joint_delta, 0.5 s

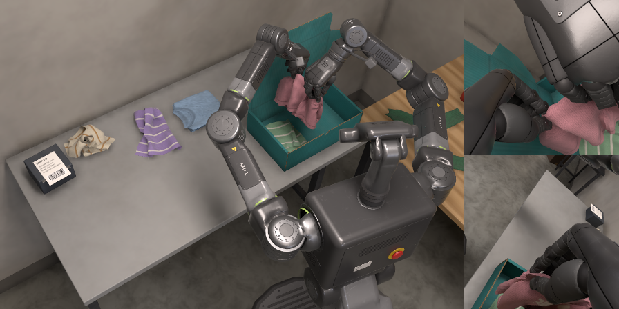R joints 92 35 -58 89 116 -94 -39, 434 -100 318, 0 0 -100, -21 98 0, 1, tips 14 36 125, 21 51 126, 1 52 126, -13 48 122, -27 49 109. L joints 102 7 -71 59 100 -77 -20, 545 -76 319, 0 0 -100, -26 96 0, 0, tips 14 -42 125, 22 -53 126, 3 -49 126, -13 -47 122, -28 -49 109. Torso joints 286. Base. Camera -515 627 1560, 54 -26 -80, -38 -92 3

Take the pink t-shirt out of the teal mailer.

R497506502500502498496499t508547471i497473485m504486492r500499500l500500500 L501491498491499500499500t508454470i496528485m502516491r500499500l500500500 B472636500
